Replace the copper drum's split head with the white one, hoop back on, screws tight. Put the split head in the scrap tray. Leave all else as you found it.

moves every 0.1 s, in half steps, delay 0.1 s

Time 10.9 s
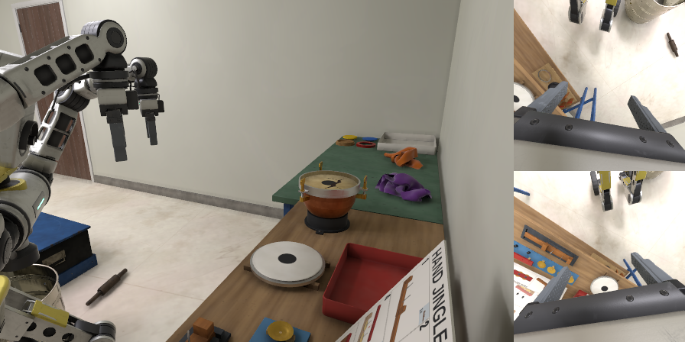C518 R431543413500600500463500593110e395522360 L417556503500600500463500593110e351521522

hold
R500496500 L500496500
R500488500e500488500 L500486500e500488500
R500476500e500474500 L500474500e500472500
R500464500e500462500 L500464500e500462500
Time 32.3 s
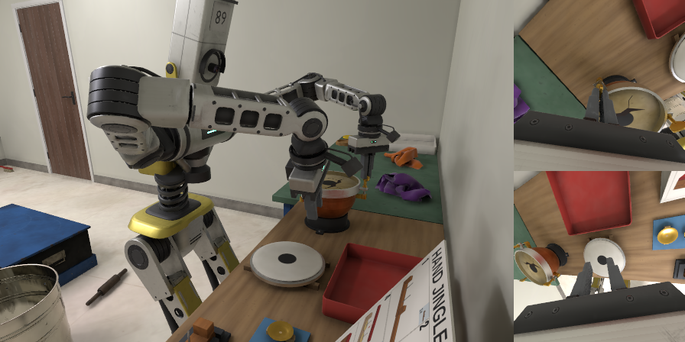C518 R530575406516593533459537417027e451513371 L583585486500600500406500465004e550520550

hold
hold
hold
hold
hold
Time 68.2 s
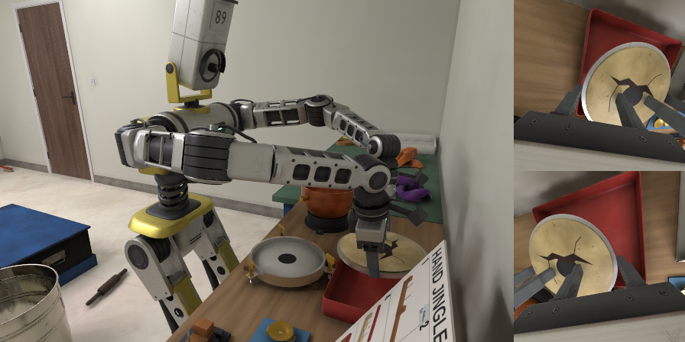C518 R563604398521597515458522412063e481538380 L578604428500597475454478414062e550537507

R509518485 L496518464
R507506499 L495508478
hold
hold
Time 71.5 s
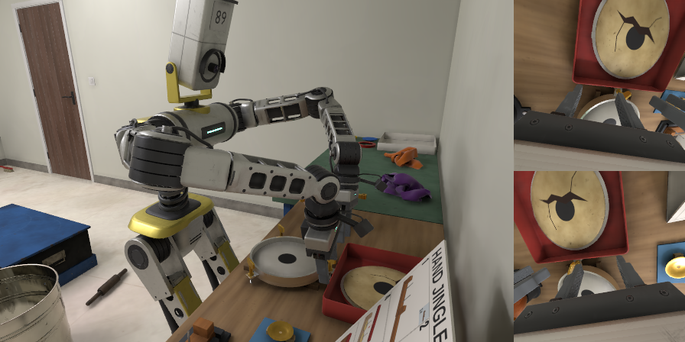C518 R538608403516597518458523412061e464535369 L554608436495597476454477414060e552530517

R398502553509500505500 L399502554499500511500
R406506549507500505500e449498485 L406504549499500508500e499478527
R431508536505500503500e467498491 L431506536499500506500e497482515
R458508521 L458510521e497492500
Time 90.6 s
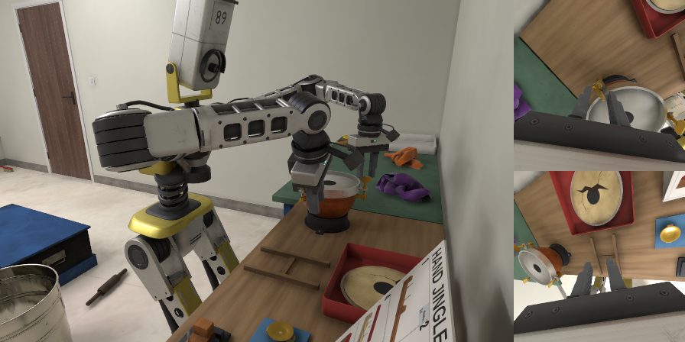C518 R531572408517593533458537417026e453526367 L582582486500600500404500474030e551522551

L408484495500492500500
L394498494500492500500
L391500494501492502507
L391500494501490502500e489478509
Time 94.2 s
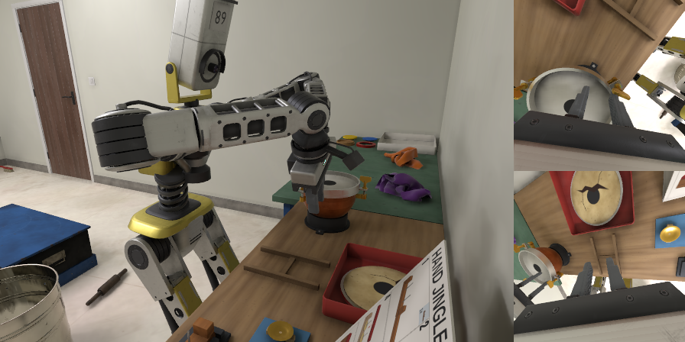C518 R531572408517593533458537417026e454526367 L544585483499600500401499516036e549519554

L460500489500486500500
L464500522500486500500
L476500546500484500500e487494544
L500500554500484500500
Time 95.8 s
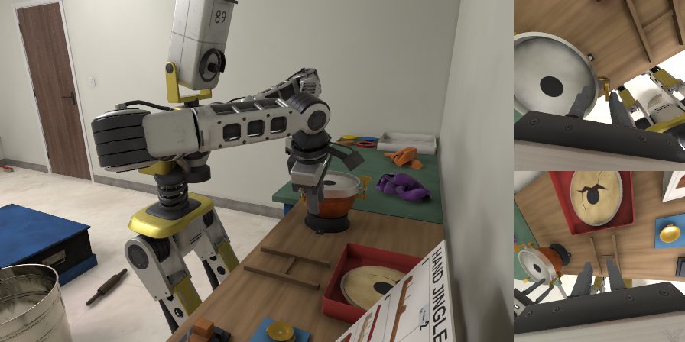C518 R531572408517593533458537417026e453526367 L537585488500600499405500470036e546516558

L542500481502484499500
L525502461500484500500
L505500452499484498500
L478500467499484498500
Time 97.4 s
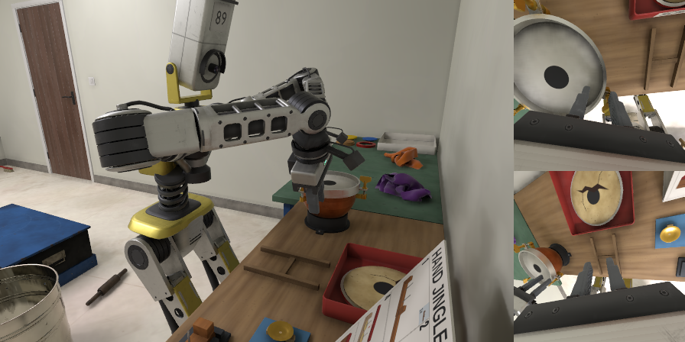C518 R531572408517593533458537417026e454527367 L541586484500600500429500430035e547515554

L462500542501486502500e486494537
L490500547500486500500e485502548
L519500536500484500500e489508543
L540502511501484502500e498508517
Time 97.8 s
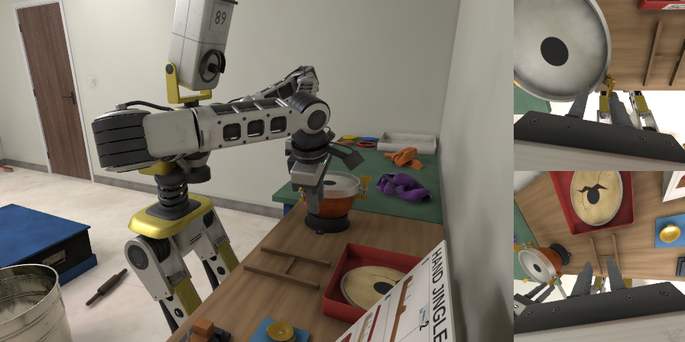C518 R531572408517593533458537417026e453526367 L534586489500600500436500423036e545514560

L547502485500486500500e505502488
L532500463502486499500
L506500457500484500494
L472500466499484498500
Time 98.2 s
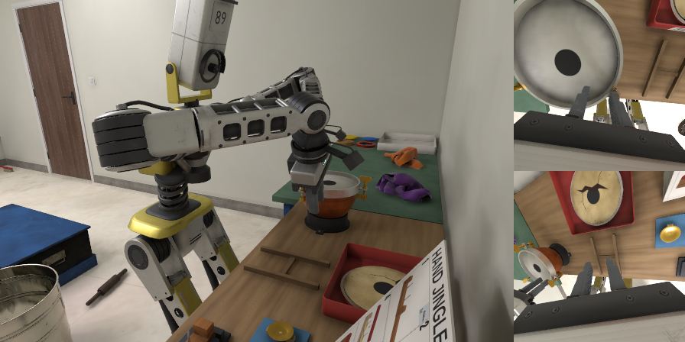C518 R531572408517593533458537417026e453527367 L542586489499600500446500416036e545514558

L452500480499486498500
L461500491500492500500
L480500498
hold
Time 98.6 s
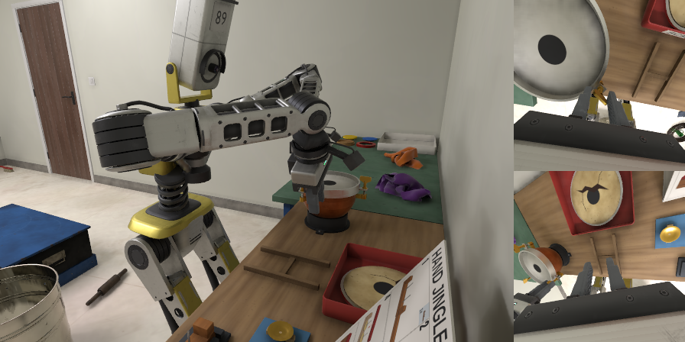C518 R531572408517593533458537417026e454526367 L535586484500600500454500411030e546512552

hold
hold
hold
L500500500500498500470
hold
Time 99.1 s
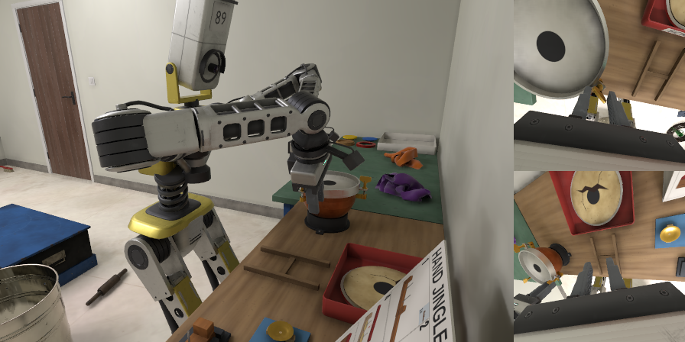C518 R531572408517593533458537417026e453526367 L534586484500600500455500411029e546512552

hold
hold
L500500500500524500500
L500500500500568500500
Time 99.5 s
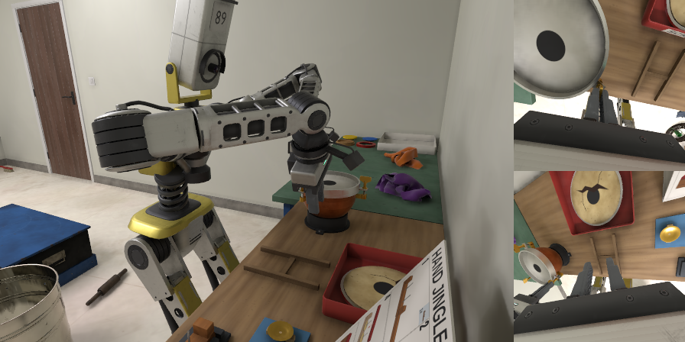C518 R531572408517593533458537417026e453526367 L534586484500600500453500412004e546512552

L500500500500598500500e507514502
L500500500500606500500
L501500502500606500500
L501500502500606500500e505514506
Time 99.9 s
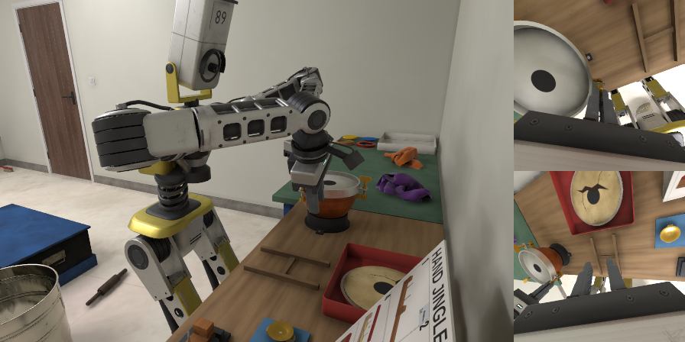C518 R531572408517593533458537417026e454526367 L534586483500600500407500464004e548515552

L501500502500594500500
L501500502500570500500
L501500502500554500500
L501500502500550500500
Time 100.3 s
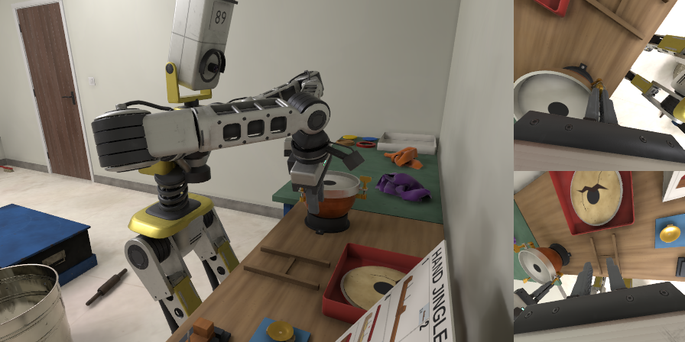C518 R531572408517593533458537417026e453526367 L534586483500600500403500524004e549518553

L501500502500550500500
L501500502500550500500e500502503
L501500502500552500500
L501500502500552500500
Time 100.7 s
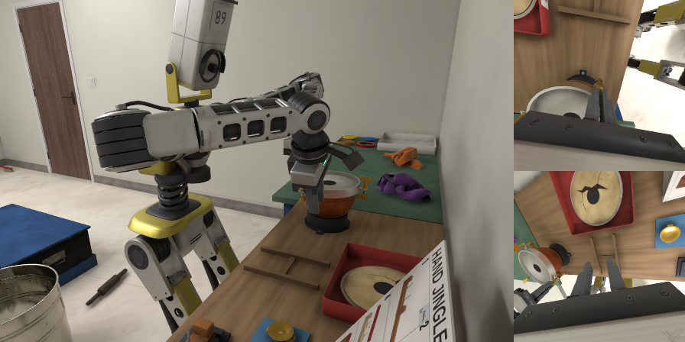C518 R531572408517593533458537417026e453526367 L534586483500600500418500557004e549519553

L501500502500540500500
L501500502500522500500
hold
hold
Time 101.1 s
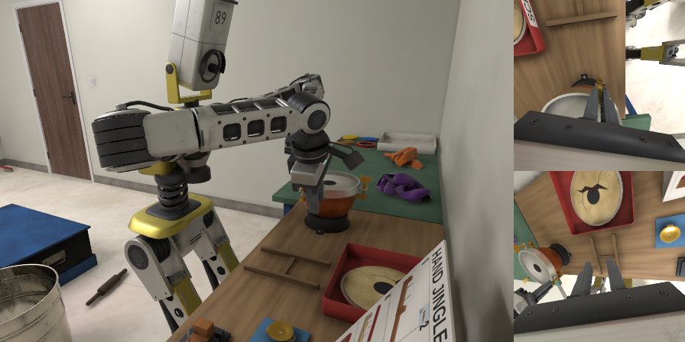C518 R531572408517593533458537417026e453527367 L534586484500600500432500573007e549520553

L501500502500498500519
L501500502500494500500
L500500500500492500500
L500496500500492500500
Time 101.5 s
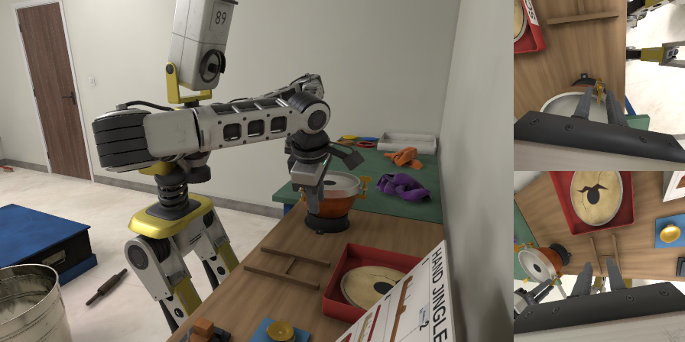C518 R531572408517593533458537417026e454527367 L534586484500600500430500571026e549521553

L502472506500492500500
L508450516500488500500
L524460548500466500500e477490560
L540484581500444500500e467510592
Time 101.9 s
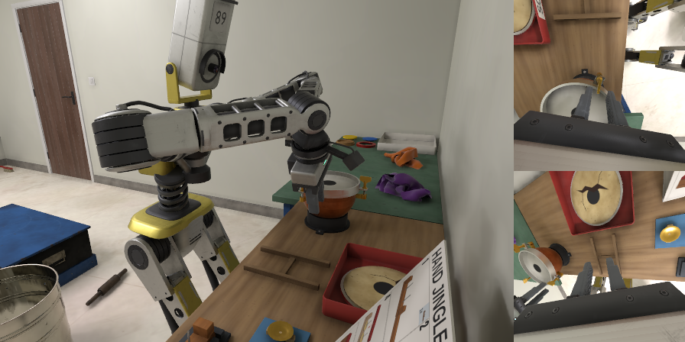C518 R531572408517593533458537417026e454527367 L535580485500600500425500566026e548519556

L549498597500432500500e459526601
L549500597500428500509e455536596
L549500597500426500500e452542586
L549502597502424499509e450544577
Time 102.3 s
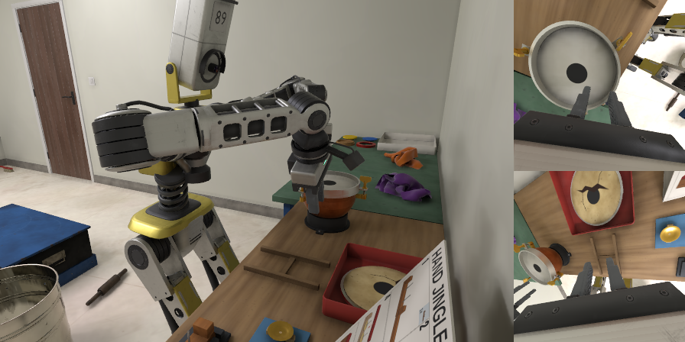C518 R531572408517593533458537417026e453526367 L546578507500600499402500518035e539523577

L547506596503424500500e451546566
L543512587503432500500e457544551
L529526554502458499500e471530531
L511538520502484499500
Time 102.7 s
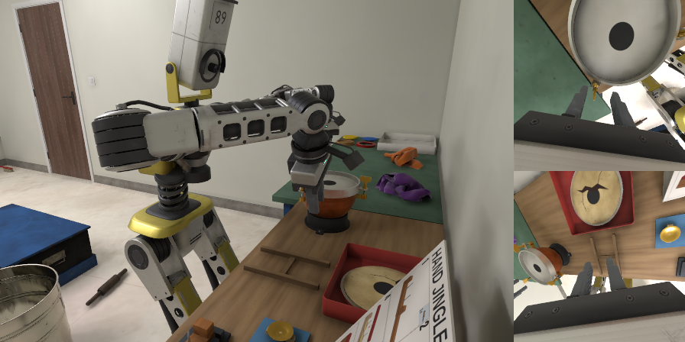C518 R531572408517593533458537417026e453526367 L556580526500600499406499466042e529533591

L501528502
hold
hold
hold
hold
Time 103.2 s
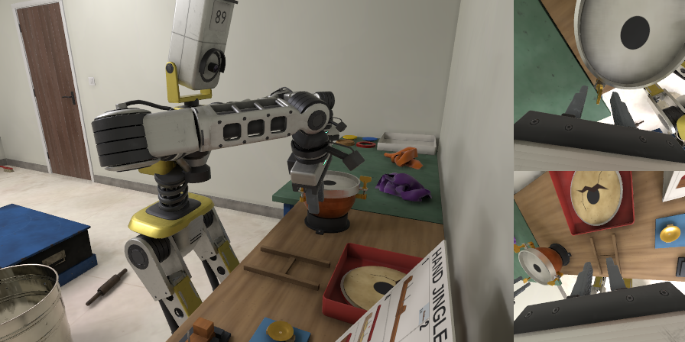C518 R531572408517593533458537417026e453526367 L556585527500600500407500463042e527536593

L502500499500492500460
L502500499500490500460
L503500500500530500460
L501500502500578500500
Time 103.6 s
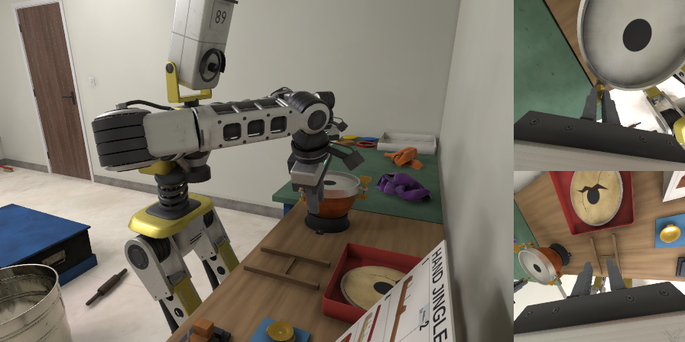C518 R531572408517593533458537417026e453526367 L556585527500600500408500460010e528535593

L501500502500602500500
L503500500500598500500
L503500500500562500500
L504500502500524500532
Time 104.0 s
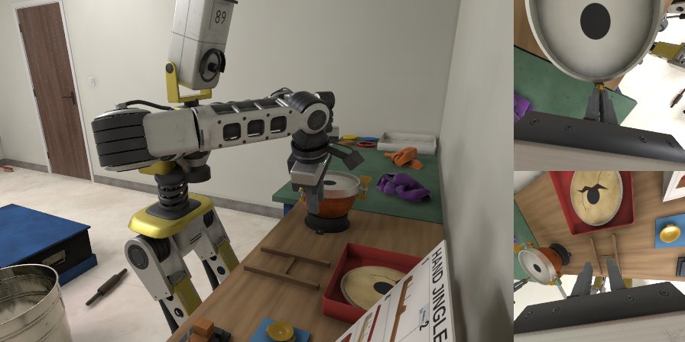C518 R531572408517593533458537417026e453526367 L556585527500600500404500528004e528536593

hold
hold
hold
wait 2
L523500515500494500500
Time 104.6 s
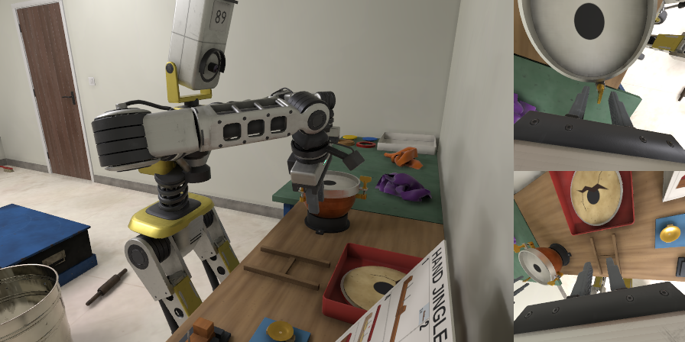C518 R531572408517593533458537417026e453526367 L557585527500600500406500533036e528536593

L544500526500486500500
L546500509500484500500e510488490
L537500482502484499500e524474475
L519500461500484497500
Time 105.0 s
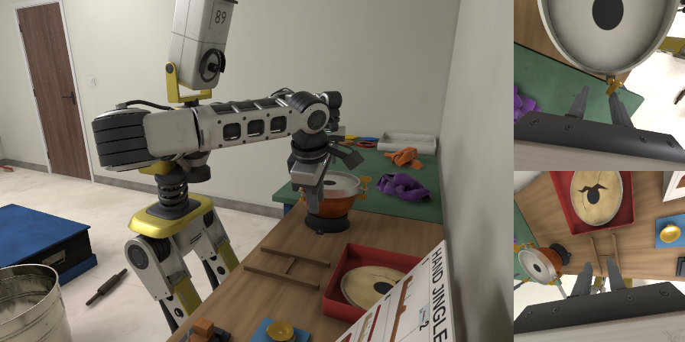C518 R531572408517593533458537417026e453526367 L563585530499600500403499525037e528536592

L495500453499486498500
L472500466500486500500
L460500492500484500500
L465500524500484500500
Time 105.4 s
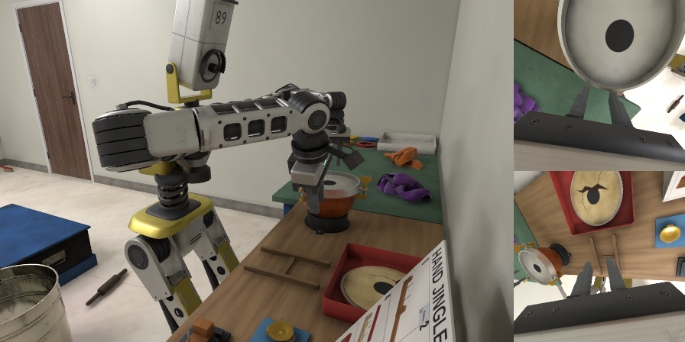C518 R531572408517593533458537417026e454526367 L563585522500600500401500514036e533532587

L477500547498484501500
L503502554501484502500
L527502548500486500500
L537502514500486500500
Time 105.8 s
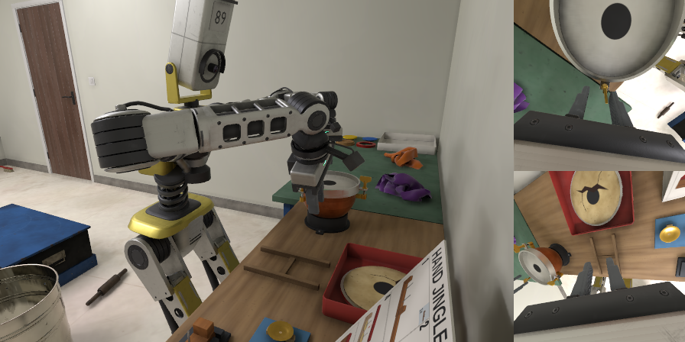C518 R531572408517593533458537417026e453526367 L559585528500600499400500503036e527536593

L539500481500484500500
L523500458500484500500
L498500450500484500500
L475500466500486500500
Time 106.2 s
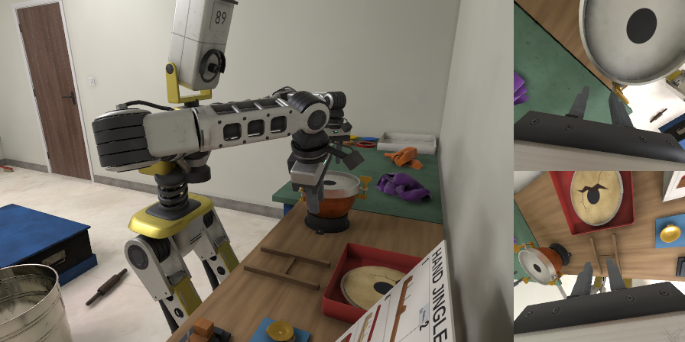C518 R531572408517593533458537417026e454526367 L566585528499600500400499490036e530534590

L459500495500486500500
L462500526500484500500
L474500547500484500500
L497502557501486502500
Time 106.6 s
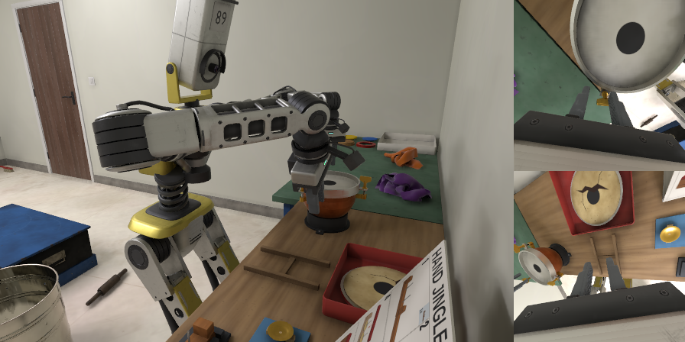C518 R531572408517593533458537417026e453526367 L560585525501600499402500479035e530535591

L523502543501486502500
L536500509501484502500
L542500481502484499500e528474474
L524500460500484497500e533468468
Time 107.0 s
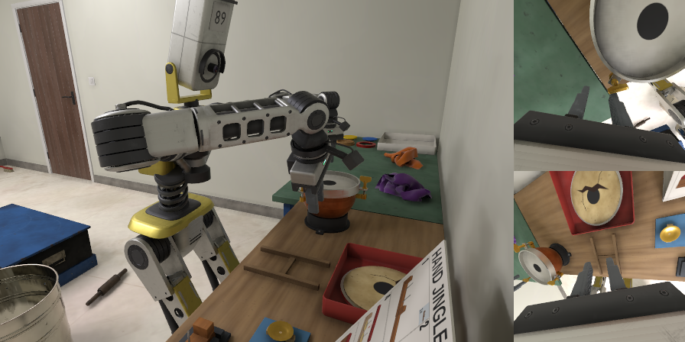C518 R531572408517593533458537417026e453526367 L562585533499600500405499468036e526538594

L502500452499484498500
L476500468500486500500
L459500495500486500500
L458500524498484501500
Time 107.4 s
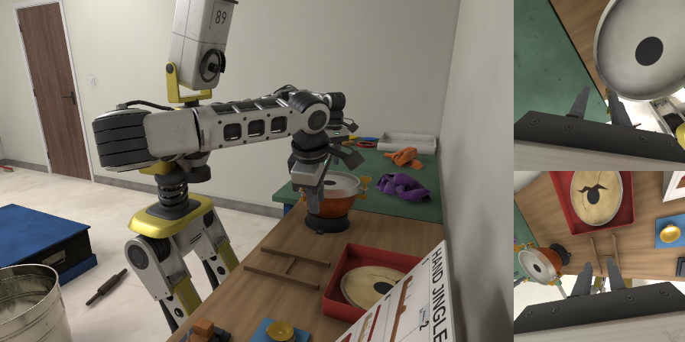C518 R531572408517593533458537417026e454526367 L564585525500600501410500457035e531533589

L468500547498484501500
L492500553501484502500
L519500539501486502500
L539502509501486502500
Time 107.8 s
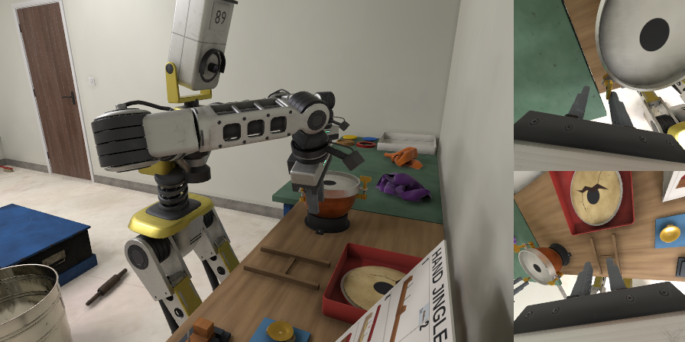C518 R531572408517593533458537417026e453526367 L558585532500600499415500447037e524538596

L544502482500484500500
L526500463502484499500
L504500455502484499500
L474500472500484500500
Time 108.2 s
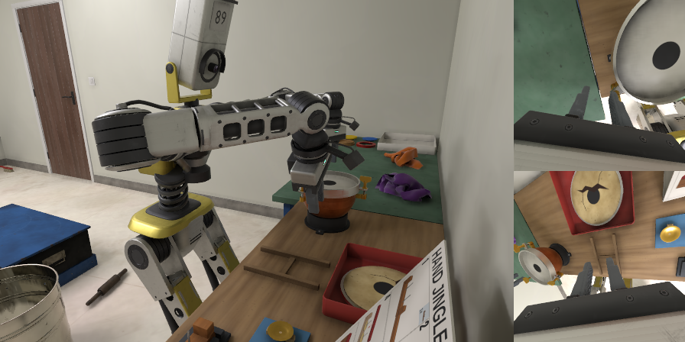C518 R531572408517593533458537417026e454526367 L565586530500600500422500438036e528535592

L455500496497486500500
L454500522497486500500
L463500543500484500500
L490500547501484502500
